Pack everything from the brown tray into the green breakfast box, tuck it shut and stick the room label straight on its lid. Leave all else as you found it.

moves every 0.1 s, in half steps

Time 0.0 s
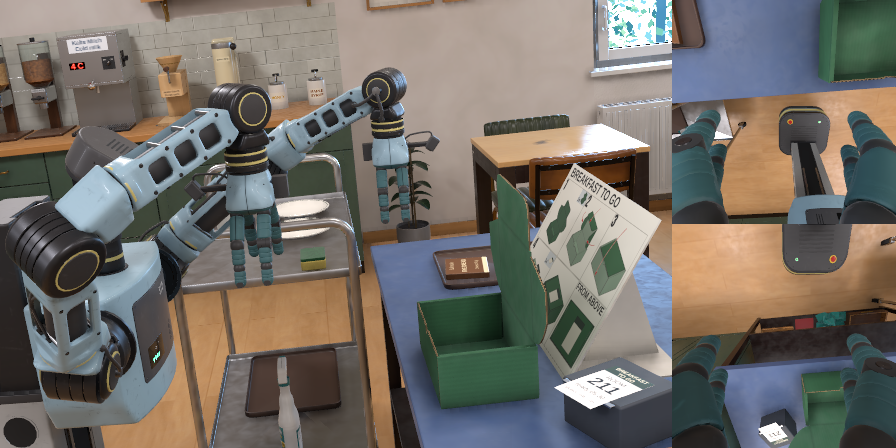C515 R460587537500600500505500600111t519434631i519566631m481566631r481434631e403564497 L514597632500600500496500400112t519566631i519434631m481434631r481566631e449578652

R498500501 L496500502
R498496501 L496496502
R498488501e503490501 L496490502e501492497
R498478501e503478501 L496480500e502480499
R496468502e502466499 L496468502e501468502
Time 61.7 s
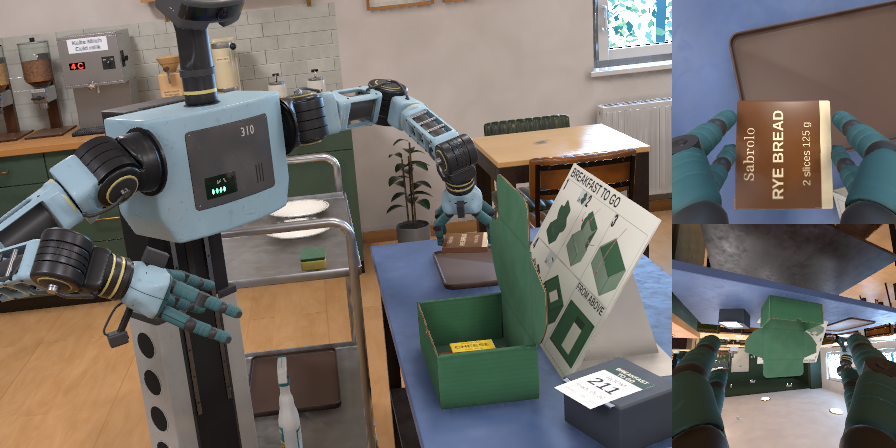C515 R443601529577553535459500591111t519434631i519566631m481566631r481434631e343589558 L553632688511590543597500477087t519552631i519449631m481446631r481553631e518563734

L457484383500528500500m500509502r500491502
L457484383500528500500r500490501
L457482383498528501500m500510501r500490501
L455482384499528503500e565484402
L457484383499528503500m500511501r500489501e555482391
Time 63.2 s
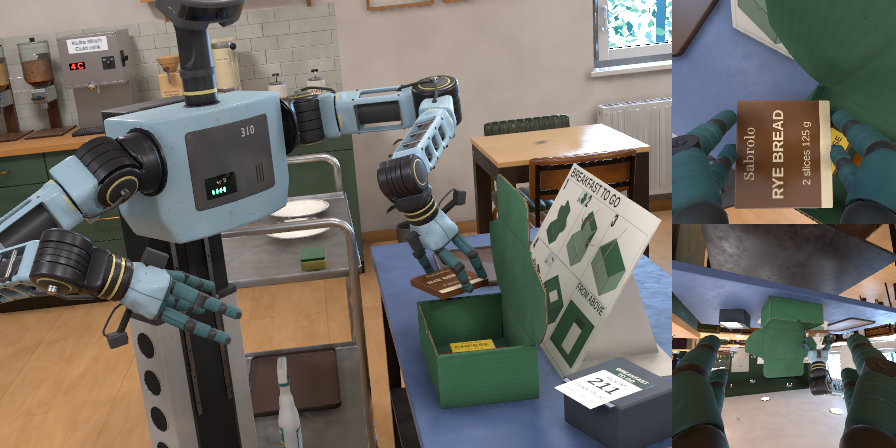C515 R443601529577553535459500591111t519434631i519566631m481566631r481434631e343589558 L538625610538590522549501413087t519552631i519449631m481447631r481553631e540557670

L508500404497544499500m500515500
L509500405498544501500r500485500
L511498405498546501500
L511498405497546499500m500515501
L511500405497544499500m500516501r500484501
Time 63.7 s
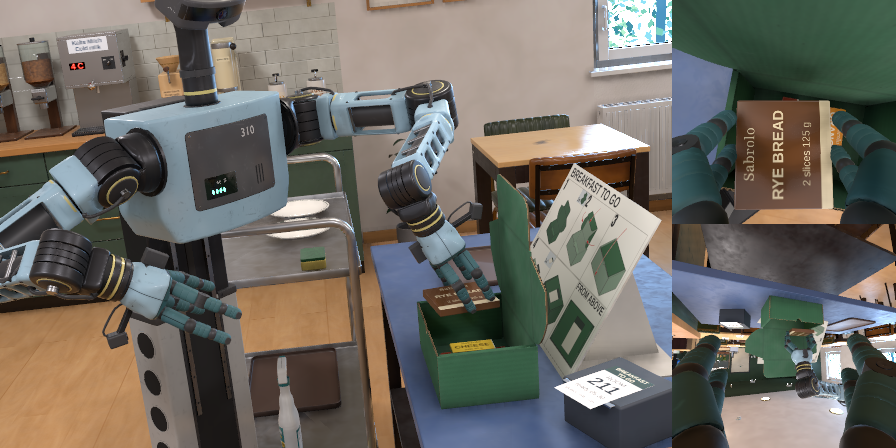C515 R443601529577553535459500591111t519434631i519566631m481566631r481434631e343589558 L540625587543590509517502401087t519552631i519449631m481447630r481553630e536557656

L507500424497536499500
L504498456496522500500
Lm500517501r500483501
Lm500517502
hold
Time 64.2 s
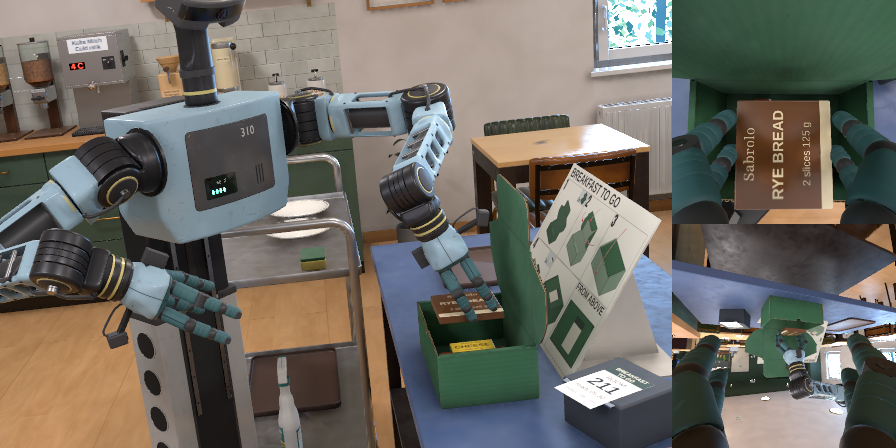C515 R443601529577553535459500591111t519434631i519566631m481566631r481434631e343589558 L541625579544590502504500400087t519552631i519449631m481447631r481553630e534558651

Lm500518502r500482502
hold
hold
Lr500481501
L500498504m500519501r500481501
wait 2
Lm500520501r500480501
hold
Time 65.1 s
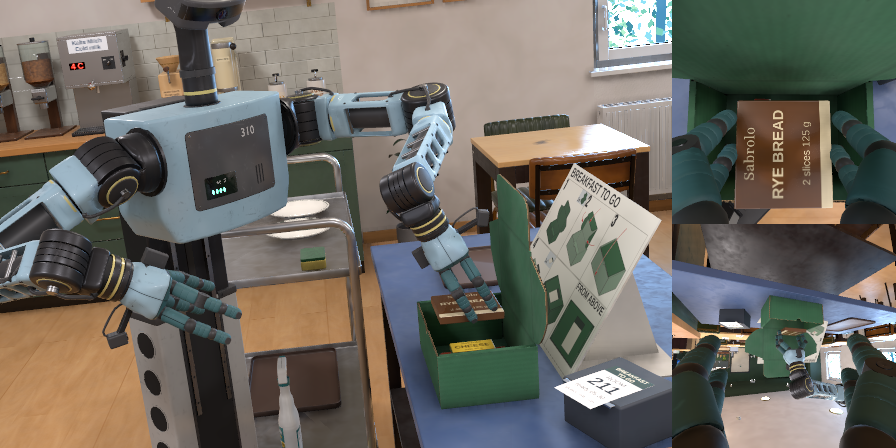C515 R443601529577553535459500591111t519434631i519566631m481566631r481434631e343589558 L541625579544590502504500400087t519552631i519449631m481447631r481553631e534558651

L502504504t500502500i500498500m500518502r500482502
L506530504
L513560505i500498500e497522493
L515578504500500500500
L515578504
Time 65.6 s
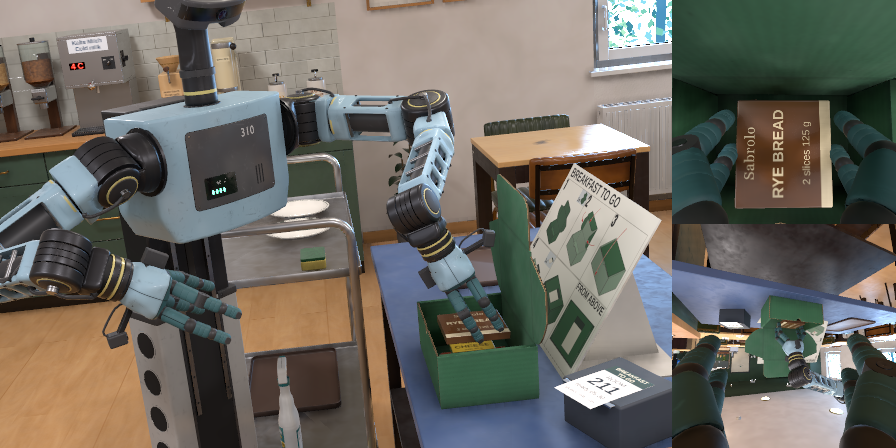C515 R443601529577553535459500591111t519434631i519566631m481566631r481434631e343589558 L544636580544590502504500400090t519553631i519447631m481447632r481553631e534561650

L511564504m500517501
L506548504r500483501
L502528504
hold
L499502503
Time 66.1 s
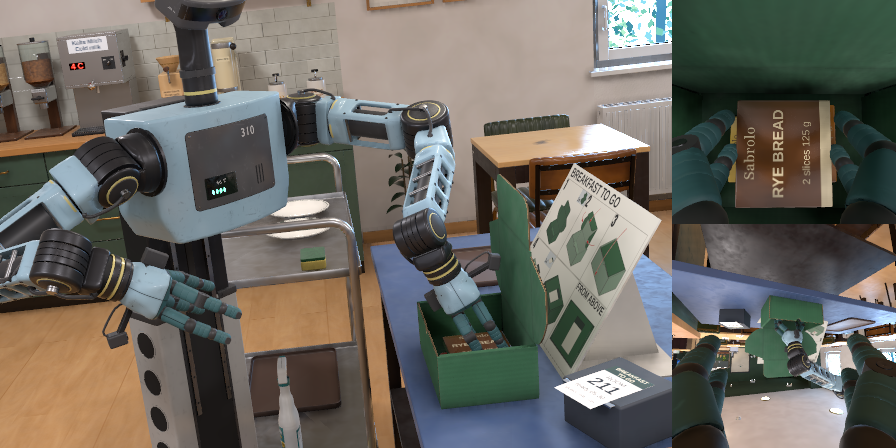C515 R443601529577553535459500591111t519434631i519566631m481566631r481434631e343589558 L545644580544590502504500400090t519553631i519447631m481447631r481553631e533566649

hold
hold
Lt500506500i500493500m500510502r500490502
Lt500511500i500489500m500504504r500496504
Lm500502504r500498504
Lt500505500m500500503r500500503
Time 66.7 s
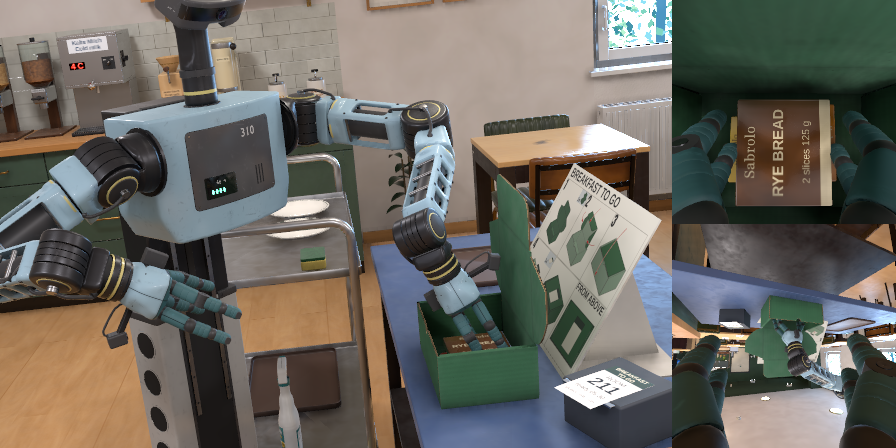C515 R442601529577553535459500591111t519434631i519566631m481566631r481434631e343589558 L545644580544590502504500400109t519563631i519438631m481446634r481554633e533566649

Lm500499501r500501501
Lm500497500r500502500
Lm500496499r500504499
L499498503m500495498r500506498
L499490503m500494497r500507497
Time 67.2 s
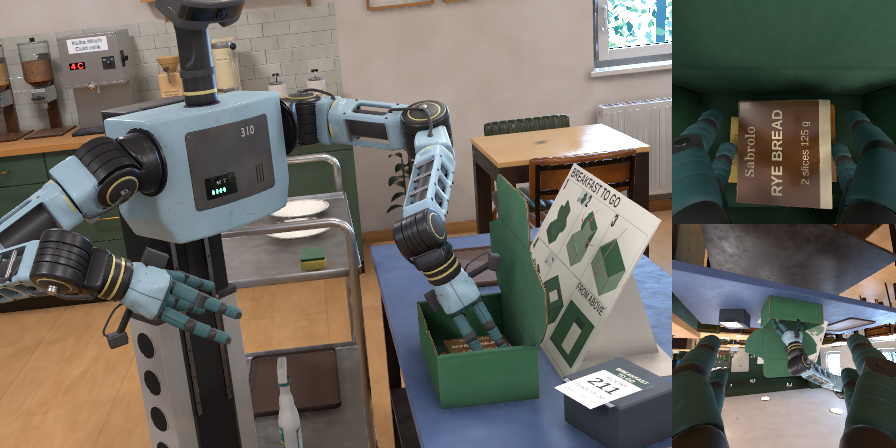C515 R443601529577553535459500591111t519434631i519566631m481566631r481434631e343589558 L545644580544590502504500400112t519564631i519436631m481441634r481558634e533566649

L493458503
L486422504m500496498r500504498
L476402515501504502500m500498499r500502499
L466402531502510504500
L453422555501520506500
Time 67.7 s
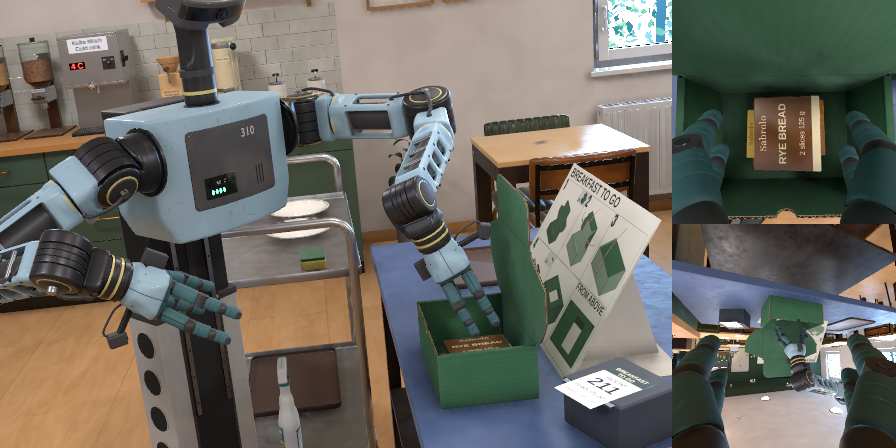C515 R442601529577553535459500591111t519434631i519566631m481566631r481434631e343589558 L541629582543590500501500400112t519564631i519436631m481436631r481564631e535558653

L442444575502528508500
L437458589502532508500
L439466588502532510500
L458476561503522507500
L479488532
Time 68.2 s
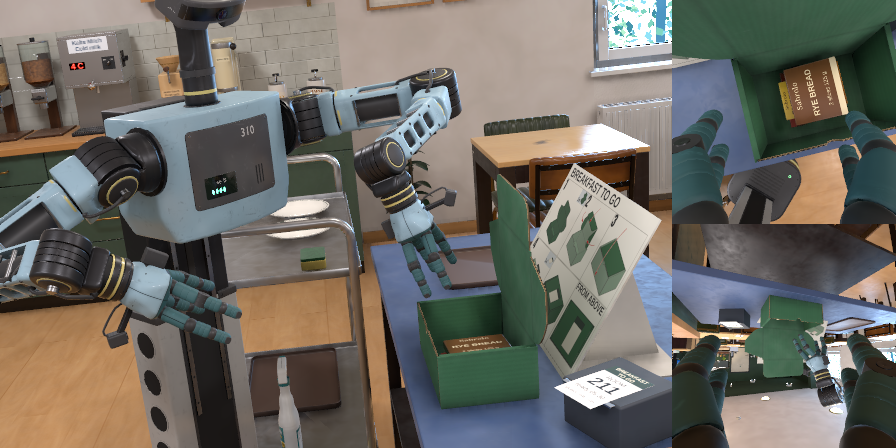C515 R442601529577553535459500591111t519434631i519566631m481566631r481434631e343589558 L528619598537592491479499402112t519564631i519436631m481436631r481564631e540553670

hold
hold
hold
hold
B501497505
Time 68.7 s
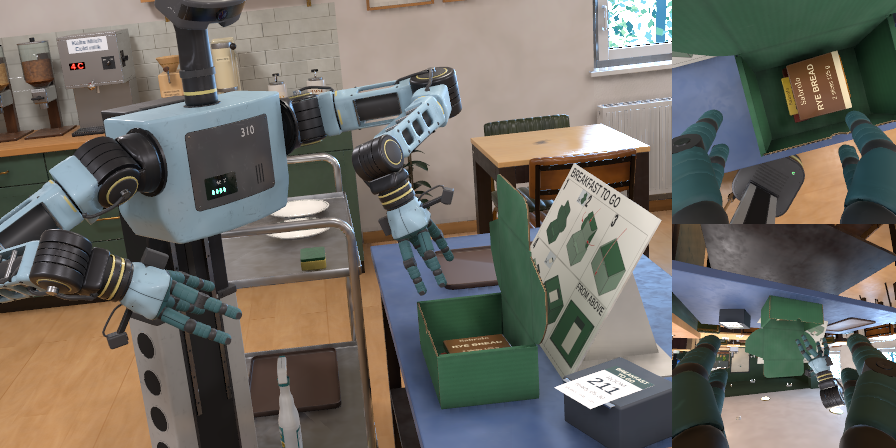C515 R443601529577553535459500591111t519434631i519566631m481566631r481434631e343589558 L527619599537593492478500402112t519564631i519436631m481436631r481564631e540553671

B502491514
B503484525
B504478535
B506473543
B508467552
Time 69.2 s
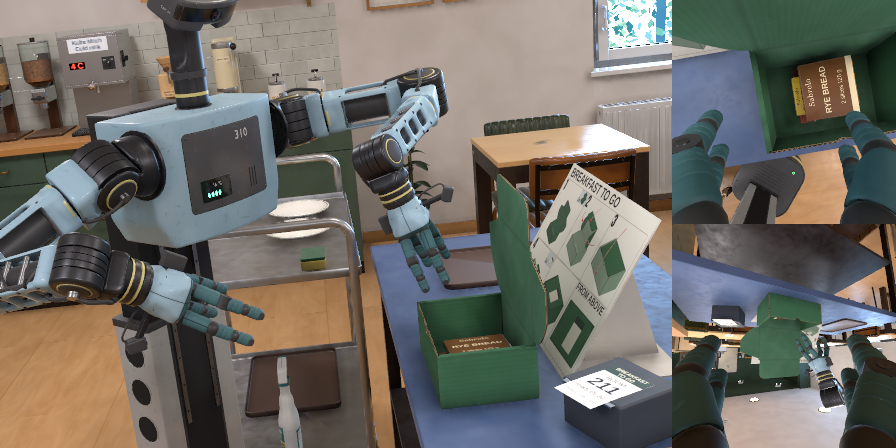C515 R451601524573553543450500586111t519434631i519566631m481566631r481434631e348589542 L528619602537593496488500401112t519564631i519436631m481436631r481564631e533553675

B509463560
B510459566
B511456571
B512453575
B513451578
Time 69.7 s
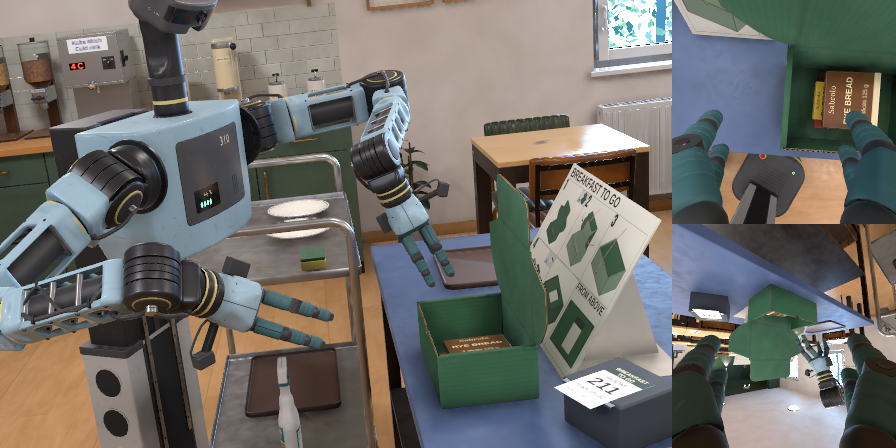C515 R472601514560553560429500571111t519434631i519566631m481566631r481434631e369589506 L527619609537593505514500401112t519564631i519436631m481436631r481564631e513553681

B513450580
B513451580
B513452578
B512453575
B511455572
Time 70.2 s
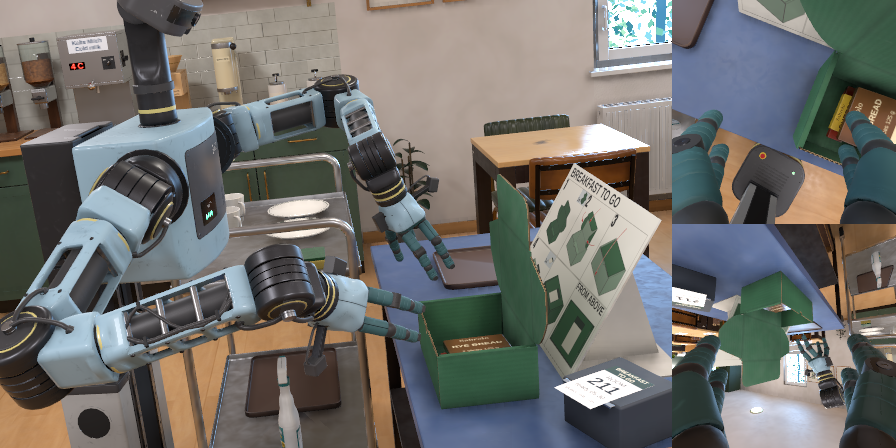C515 R499601510540553575412500547111t519434631i519566631m481566631r481434631e403589472 L523619617534593516542500409112t519564631i519436631m481436631r481564631e489553682

B510458567
B509462560
B508467553
B507473545
B505478535
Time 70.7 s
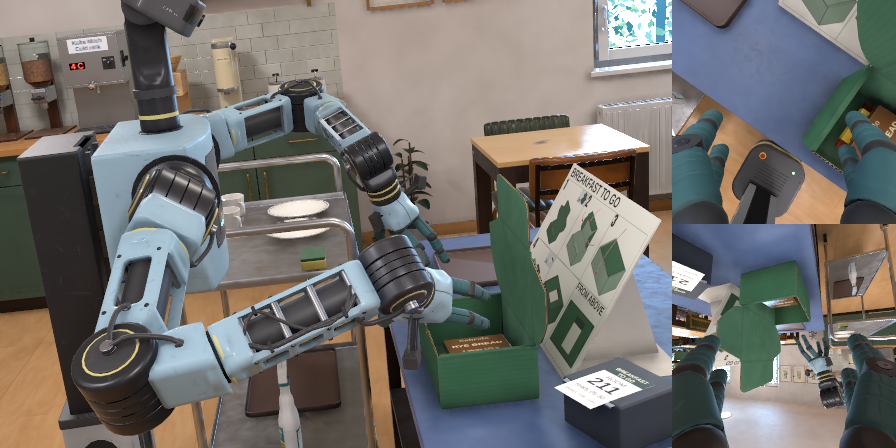C515 R519601512522553582404500527111t519434631i519566631m481566631r481434631e433589454 L520619622529593523561501421112t519564631i519436631m481436631r481564631e472553678

B503484525
B502490516
hold
hold
hold
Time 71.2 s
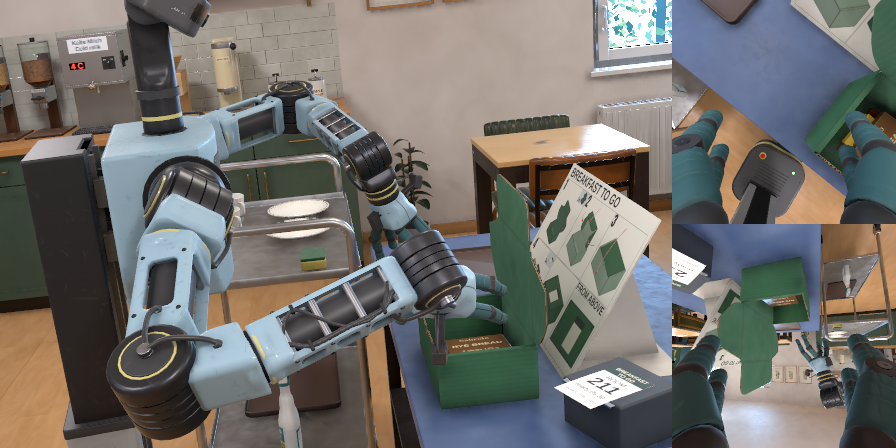C515 R524601513518553583402500522111t519434631i519566631m481566631r481434631e441589451 L518619623528593525565500424112t519564631i519436631m481436631r481564631e468553677

hold
hold
R501500497t500501500i500499500m500499500r500501500 L496498502500502500500t500499500i500501500m500501500r500499500
R514500487500498500500t500512500i500488500m500488500r500512500 L492490515500516500500t500488500i500512500m500512500r500488500
R528500474500494500500 L486482531499530498500
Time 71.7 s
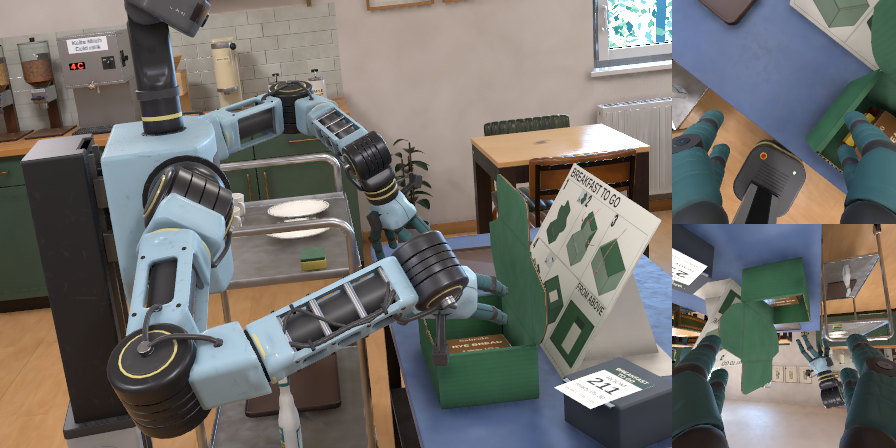C515 R525601512518553583402500521110t519437631i519563631m481563631r481437631e442588451 L518618624529593524563501422106t519561632i519439632m481439631r481561631e467552677

R539500466500492500500t500511500i500489500m500489500r500511500 L482476542499540498500t500489500i500511500m500511500r500489500
R543500465500490500500t500511499i500490499m500490499r500510499 L481474544499544498500t500489500i500510500m500511500r500489500
R549502473499490498500t500511500i500489500m500489500r500511500 L482476542500544500500t500489500i500511500m500511500r500489500
R552506480499490498500t500511500i500489500m500489500r500511500 L485476540500544500500t500489500i500510500m500511500r500489500
R556508487499490498500t500512500i500488500m500488500r500512500e567444498 L487476539500542500500t500489500i500510500m500511500r500489500
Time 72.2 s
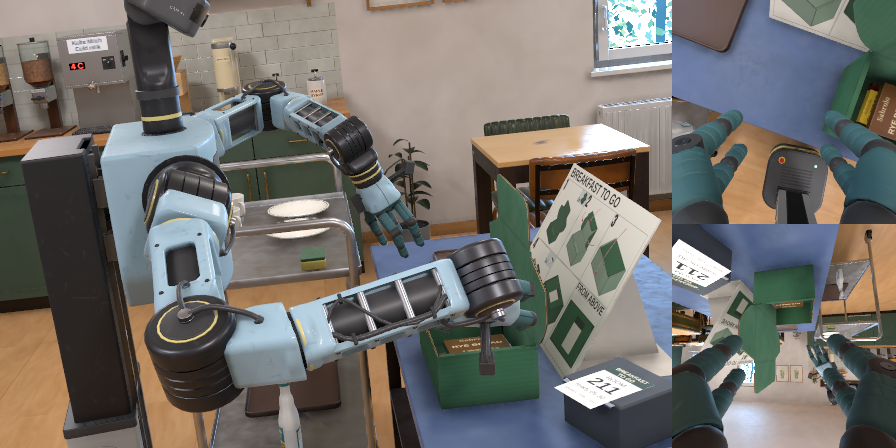C515 R535602506511552585401500513073t519456631i519546631m481546631r481454631e454580449 L515613633536592512533500406070t519542631i519456632m481456631r481544631e453552689

R556508487497492499500t500512500i500489500m500489500r500511500e569456506 L488476536500542500500t500489500i500511500m500511500r500489500
R553510500497494499500t500512500i500489500m500489500r500511500e564498519 L492478535500544500500t500488500i500511500m500511500r500489500
R547512516497494499500t500512500i500488500m500488500r500512500e563534530 L495478531499544498500t500489500i500511500m500512500r500488500
R546514532499492498500t500505500i500488500m500488500r500512500e566554542 L497480528499544498500t500494500i500511500m500506500r500494500
R545514541499490498500t500505500i500495500m500495500r500505500e566548547 L501480526500544500500t500496499i500506499m500506499r500494499
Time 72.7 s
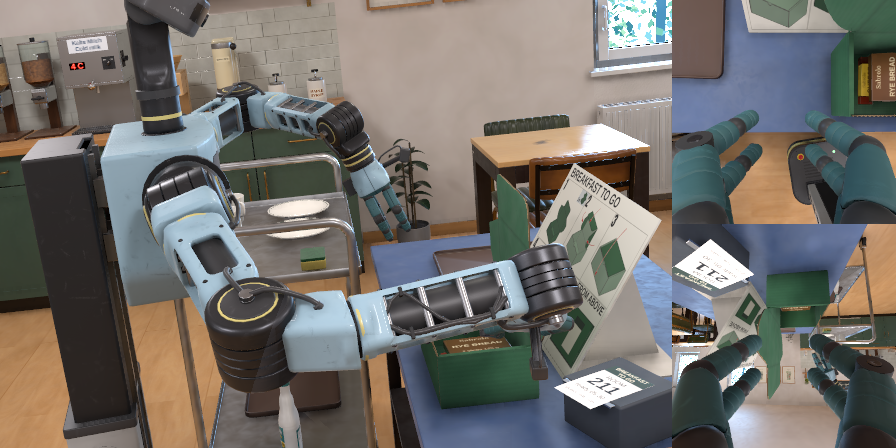C515 R547604506505553585400500506040t519473631i519529631m481529631r481471631e468580453 L514608640539592499500499400039t519526632i519471632m481471632r481529632e439553695

R540514548499492498500t500501500e559538546 L505480524500544500500t500497499
R533514553500494500500t500506499i500493498m500493498r500507498 L507482521500544500500t500494498i500507498m500509498r500491498
R529514553500496500500t500501500i500498500m500498500r500502500 L510482517499544498500t500499500i500503500m500502500r500498500
R527514554499494498500t500505499i500492498m500492498r500508498 L512484512499544498500t500502500i500501500
R523514555t500498500i500501500m500501500r500499500 L518484509499544498500t500503501
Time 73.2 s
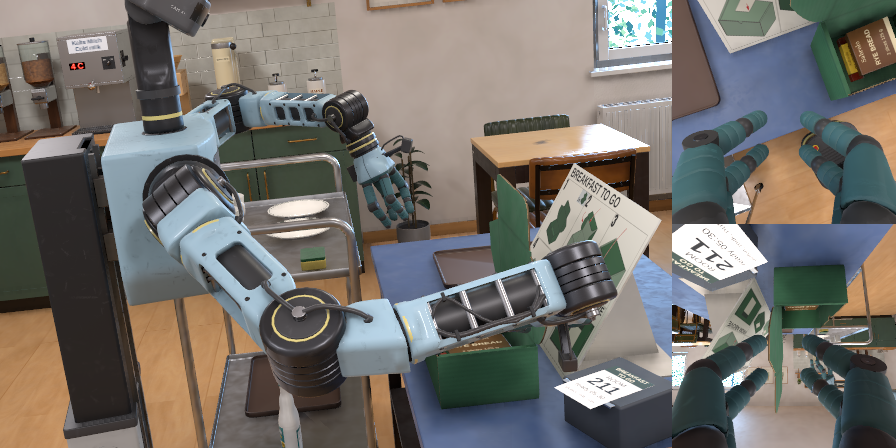C515 R556608517499552585400500499030t519477631i519524631m481524631r481476631e480587463 L516604644536592486465499406030t519523630i519477631m481477631r481523631e434554696

R523514555497496499500i500501500m500501500r500499500 L522486505499544498500
R523514553500496500500 L527488501500544500500
R521514550500496500500 L531490496500544500500
R514510535 L538490491499544498500
L542492487499544498500
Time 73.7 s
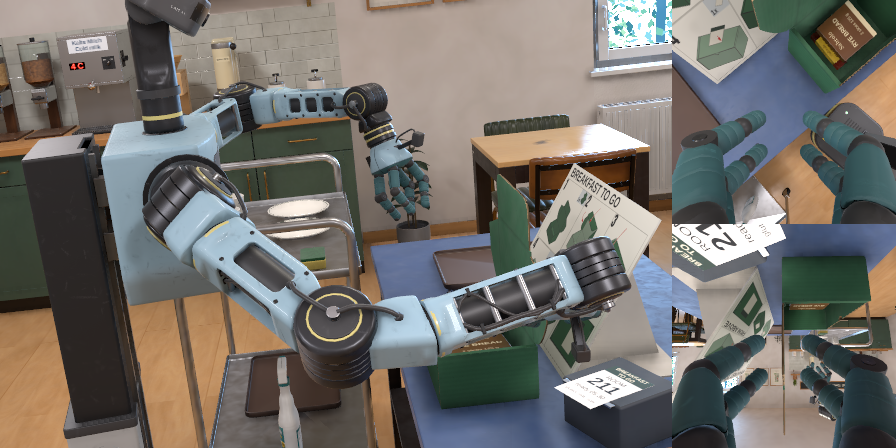C515 R561612529496553585400500496032t519475631i519524631m481524631r481476631e487590471 L523601643529592474435499424033t519525631i519476631m481476631r481524631e439553695

R497498503499500498500 L548492480499542498500e560492477
L552494474499542498500e567488469
L560496468499544498500
L564498466499544498500
L567500464499544498500
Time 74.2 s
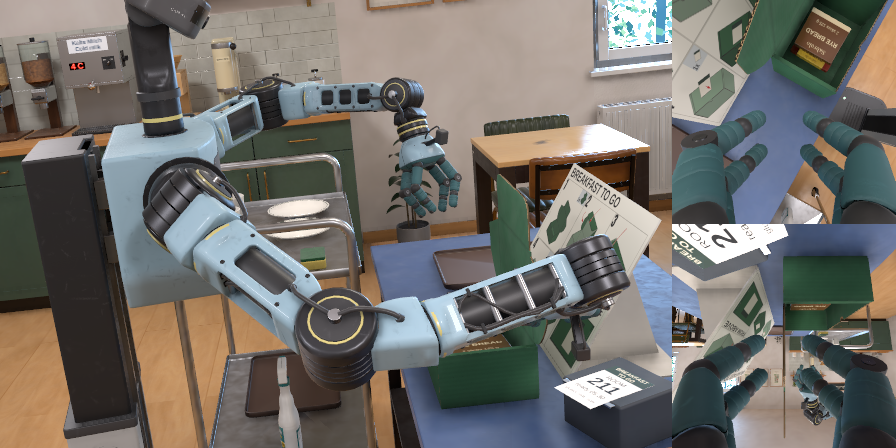C515 R561612529497553585400500496032t519475631i519524631m481524631r481476631e487591471 L535600637518592465413498451033t519525631i519476631m481476631r481524631e455552687

L567500464501542497500
L569498464500542496500
L568498462500542496500
L568500462500544496500
L563500464501542497500
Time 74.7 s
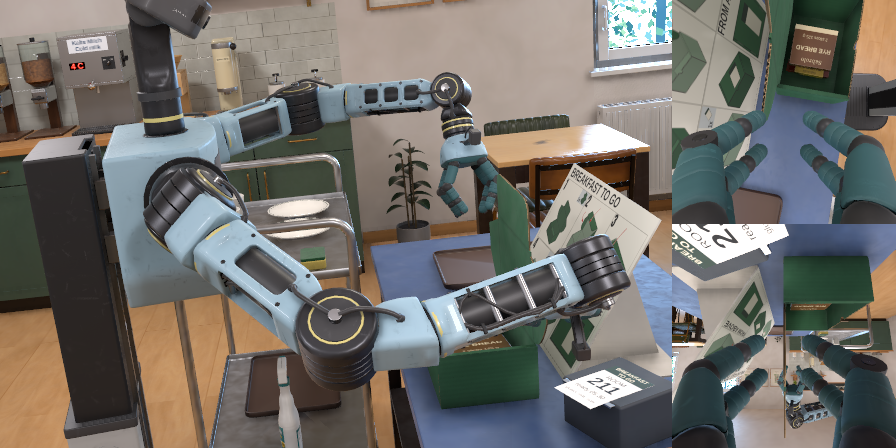C515 R561612529497553585400500496032t519475631i519524631m481524631r481476631e487591471 L551600629506591460401499483033t519525631i519476631m481476631r481524631e474553670

L541500474499528498500
hold
L502500499501502497500
hold
R497498503
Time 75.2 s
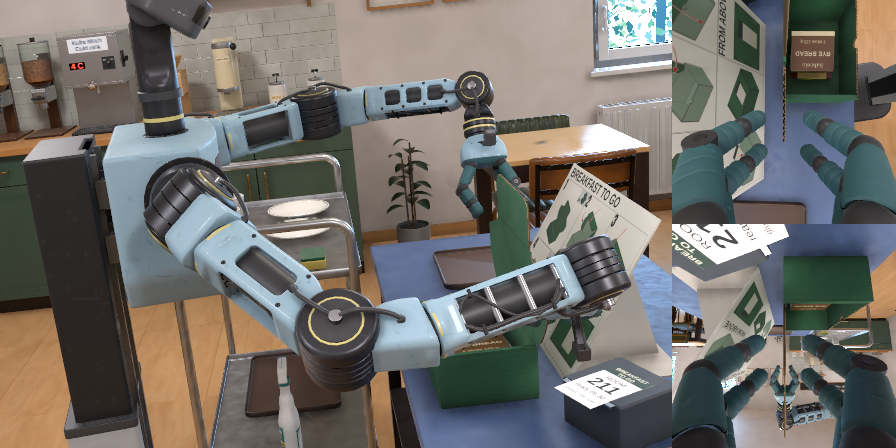C515 R561611529497553585400500496032t519475631i519524631m481524631r481476631e487591471 L557600625502591459400500496033t519525631i519476631m481476631r481524631e480554660

hold
hold
hold
hold
L492498502
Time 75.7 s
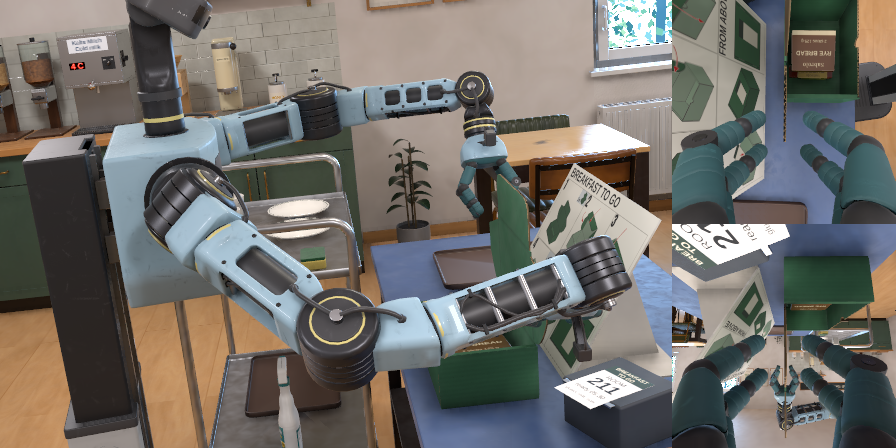C515 R561612529496553585400500496032t519475631i519524631m481524631r481476631e487591471 L557601625502591459400500496033t519525631i519476631m481476631r481524631e480554660

hold
hold
hold
R494510520 L496520495
R494520540e504506514 L497538488
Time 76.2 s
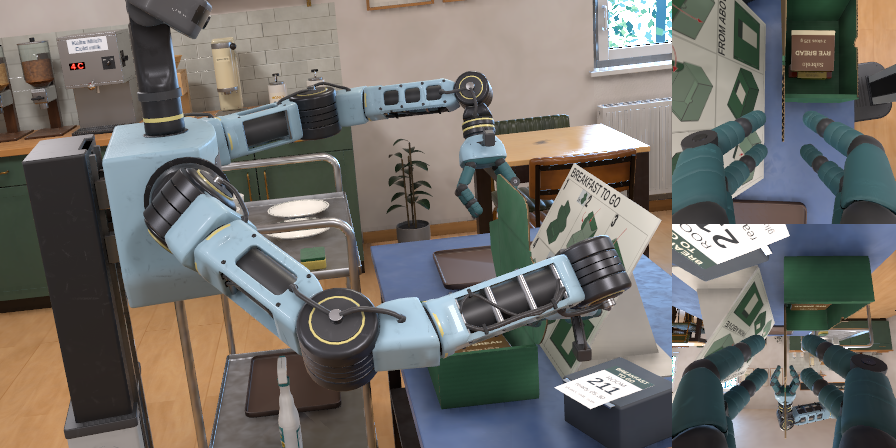C515 R561612530497553585400500496032t519475631i519524631m481524631r481476631e487591472 L557601625502591459400500496033t519525631i519476631m481476631r481524631e480555661

R494526549 L498546486
R494524545 L498542486
R494522540 L496538486
R494518534 L496532486
R496512524 L496522491
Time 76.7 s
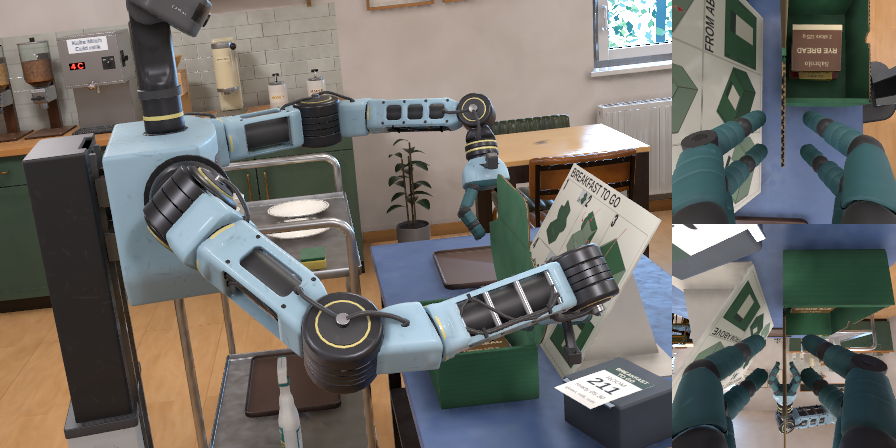C515 R561618539496553585400500496033t519475631i519524631m481524631r481476631e488594475 L557611622502591459400500496033t519525631i519476631m481476631r481524631e480559660

hold
hold
hold
Rt500504500i500496500m500496500r500504500 Lt500495500i500504500m500505500r500495500
hold
Rt500504500 Lt500495500i500504500
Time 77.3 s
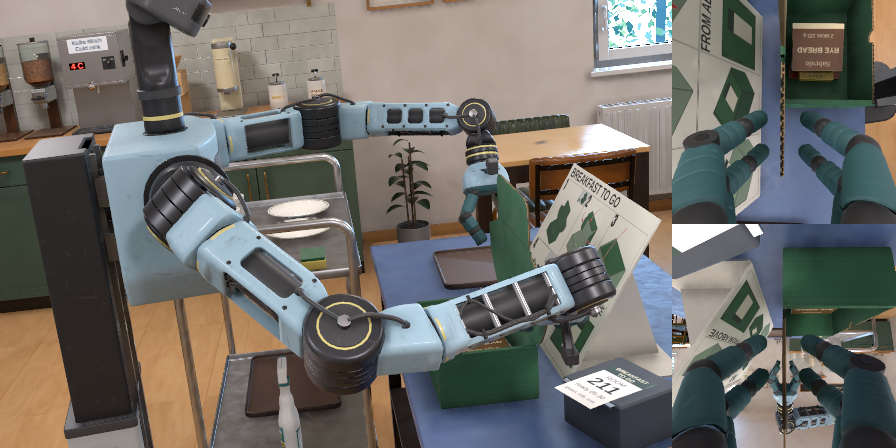C515 R560619541496553585400500496027t519478631i519522631m481522631r481478631e488594475 L557612621502591459400500496027t519521631i519478631m481479631r481521631e480559660

Rt500504500i500496500m500496500r500504500 Lt500495500i500504500m500505500r500495500
Rt500504500i500496500m500496500r500504500 Lt500495500i500504500m500504500r500495500
Rt500504500m500496500 Lt500495500i500504500m500504500
Rt500504500i500496500m500496500r500504500 Lt500495500i500504500m500505500r500495500
Rt500504500i500496500m500496500r500504500 Lt500495500i500504500r500495500
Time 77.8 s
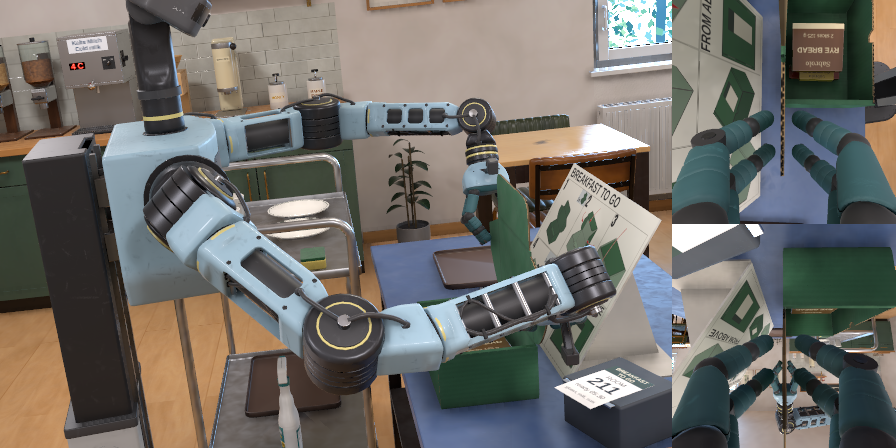C515 R560619541496553585400500496017t519484631i519517631m481517631r481483631e488594475 L557612621502591459400500496014t519514631i519484631m481484631r481515631e480559660

Rt500504500m500496500 Lt500495500i500504500m500504500
Rt500504500i500496500m500496500r500504500 Lt500495500i500504500m500504500r500495500
Rt500504500i500496500m500496500r500504500 Lt500495500i500504500m500504500r500495500
Rt500504500m500496500 Lt500495500i500504500m500504500r500495500
Rt500504500i500496500m500496500r500504500 Li500504500m500505500r500495500
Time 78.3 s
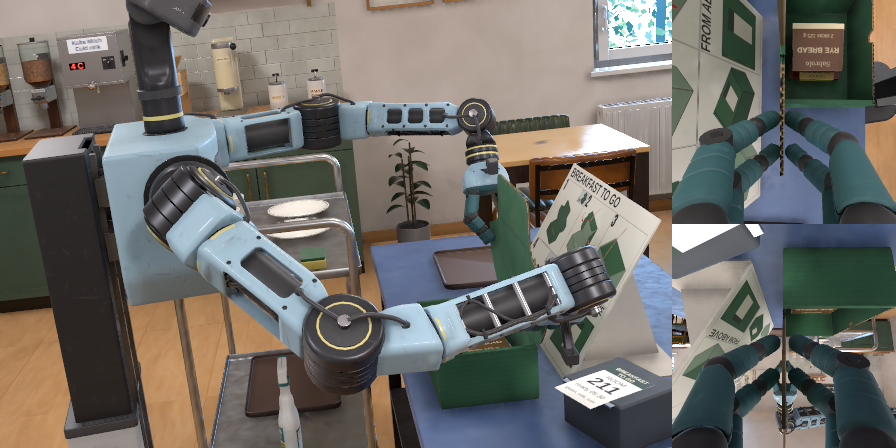C515 R560619541496553585400500496005t519490631i519512631m481511631r481488631e488594475 L557612621502591459400500496002t519507631i519489631m481490631r481508631e480559660

Rt500504500i500496500m500496500r500504500 Lt500500499i500504500m500499500r500496500
Rt500504500m500496500 Lt500496498i500504498m500505498r500496498
Rt500499500i500496500m500496500r500504500 Lt500490495i500512494m500514493r500488493
Rt500499500i500501500m500501500r500504500 Lt500485492i500520489m500522488r500480488
Rt500504498i500495498m500495498r500504498 Lt500484492i500522488m500523487r500479487
Rt500511495i500487493m500486493r500513493 Lt500485492
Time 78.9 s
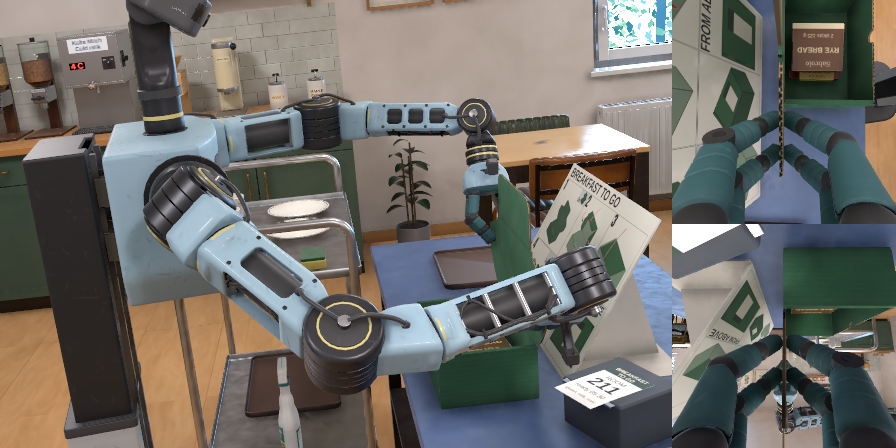C515 R561619541497553585400500496001t519492631i519509631m481509631r481492631e488594475 L557613621502591459400500496000t519505630i519491630m481492630r481505630e480559660

Rt500516492i500478488m500478488r500521488 Lr500480488
R496498500500504500500t500515492i500477487m500477487r500522487 L495498503500498500500
R488498499500516500500 L489498501500484500500
R480498500500532500500r500521488 L480498500500468500500
R472498502500542500500 L475496498500458500500
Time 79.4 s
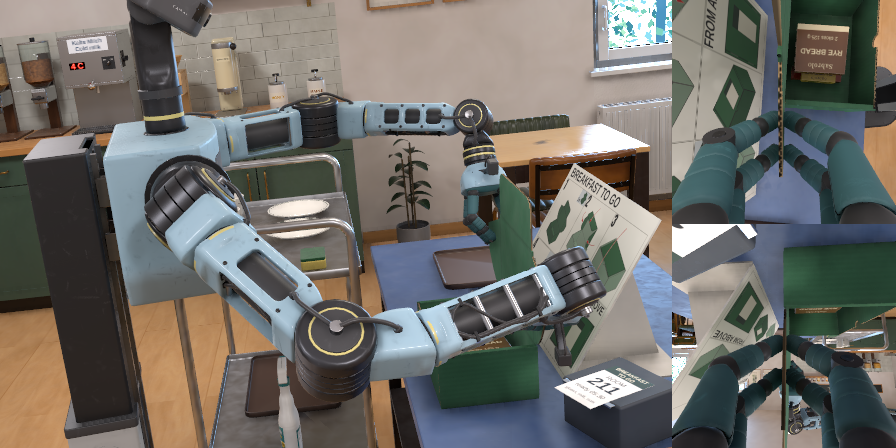C515 R560619541504553585400500505000t519494630i519507630m481507630r481493630e484595471 L556613621505591460401500487000t519505630i519491630m481492630r481505630e479559664

R470498503500546500500 L472498497500456500500
R471498505500546500500 L473498495500454500500
R472498506500546500500 L475498494500454500500
R473498508503546501500e457464454 L476498491498454501500
R472498511503546501500i500480488 L478498490498454501500
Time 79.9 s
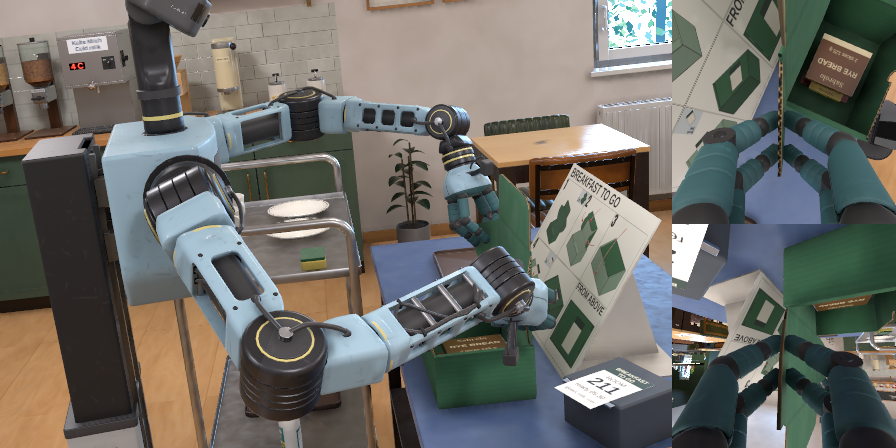C515 R555619542534554577408501540000t519493630i519507630m481507630r481494630e471591459 L551612620519592465411501454000t519505630i519492630m481491630r481505630e472556673

R473500513503546501500 L478498490498454501500e483478517
R473500517500544500500 L479498488500454500500e487476510
R473500519502544499500 L481498487500454500500e490478507
R474500521503544501500 L483498486498452501500e497478499
R480498523503546501500 L483498483498452501500
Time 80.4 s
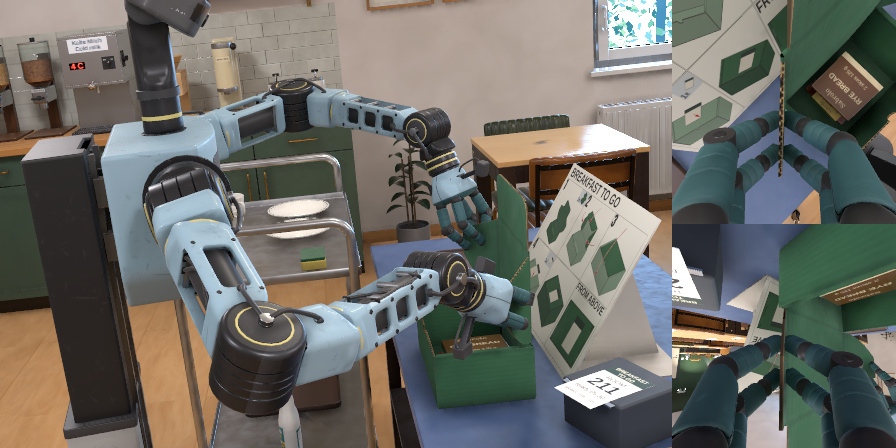C515 R550619544558553561427501569000t518493630i519506630m481507630r481493630e466587455 L548612617530591474433501425000t519505630i519492630m481491630r481505630e469551676

R481498522502546499500 L485498483498454501500
R484498523502548499500 L487498482500454500500
R486498522500548500500 L487498482500454500500
R489498523500548500500e495594584 L488498479500454500500
R489498525500548500500e501586592 L490498478499454498500
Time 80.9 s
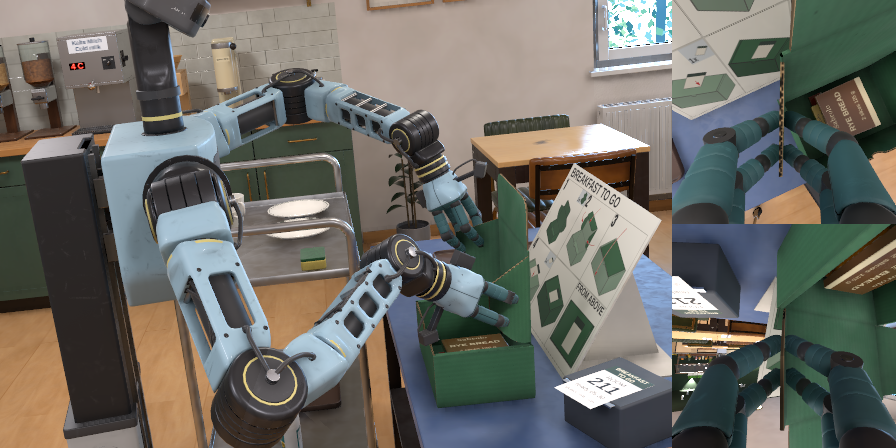C515 R547619548576554537456500590000t519493630i519506630m481507630r481494630e463606467 L545612613538592486464500407000t519505630i519492630m481492630r481505630e470546673

R489498525502548499500 L492498477499454498500
R490498527502548499500 L493500479500454500500
R492498526502548499500 L494500478500454500500
R495500527501546497500 L494500478499456498500i500521488m500523487r500481489
R489504523502542490500i500481490r500520489 L488504479499460489500
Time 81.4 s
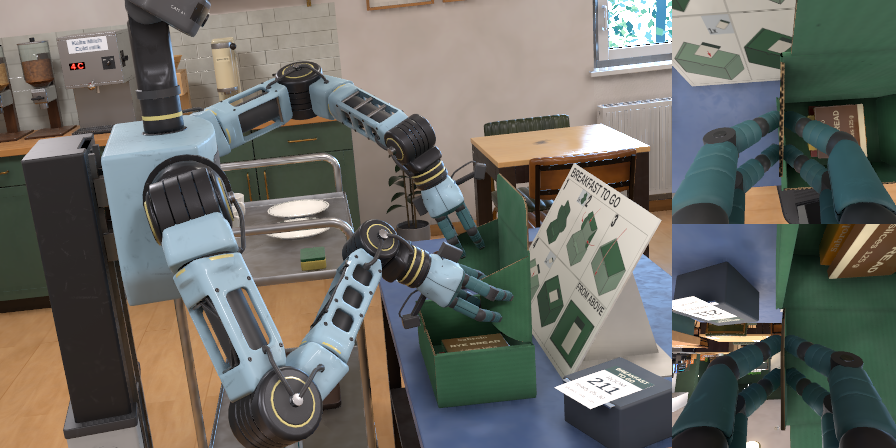C515 R546619553585553508491500600000t519493630i519506630m481507631r481494630e465620488 L544612608541591500500501400000t519505630i519492630m481492630r481505630e475543666

R482510519503536479500 L479510483499466478500
R475518514505524467500 L470518487500476467500
R473524508504514461500 L465524492499486459500
R472528502502506457500 L463528497500496456500
R475530498501500455500 L464532499501500455500
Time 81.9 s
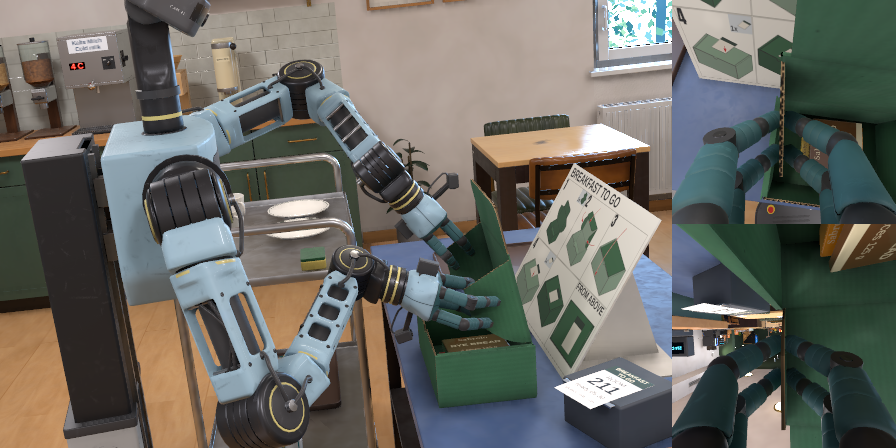C515 R542622555595531493509497600000t519493630i519507630m481507631r481494630e459623492 L539616606561578508516498401000t519505630i519492630m481492630r481505630e475543665

R479532497500492456500 L469534504503506459500e503524505
R481530493498486461500 L471532505505512463500
R489522494497488475500m500477486 L480522505504510476500
R494510496 L490510502
hold
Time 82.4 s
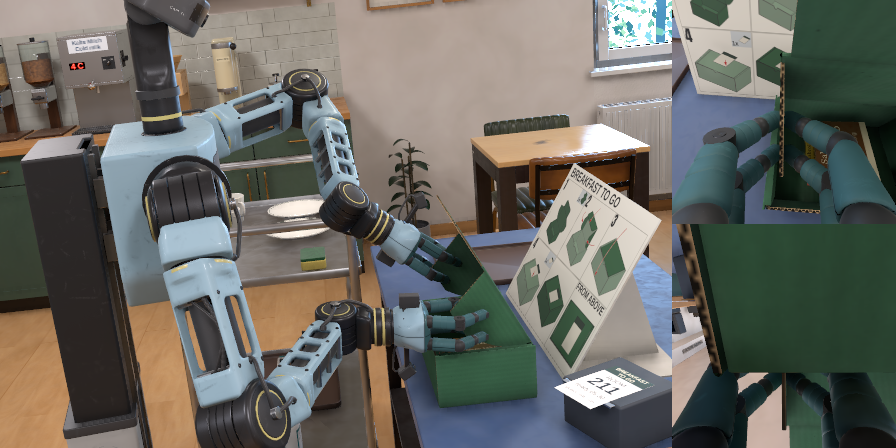C515 R539627555600506499501497600000t519494630i519507630m481507631r481494630e455621485 L534622606579561506510497400000t519505630i519492630m481492630r481505630e475548667

hold
hold
L498498501499500498500
Lt500493497i500511495m500512495r500490496
Lt500499500i500500499m500500501r500501500
L497498499500500500500t500502500i500498500m500498500r500502500
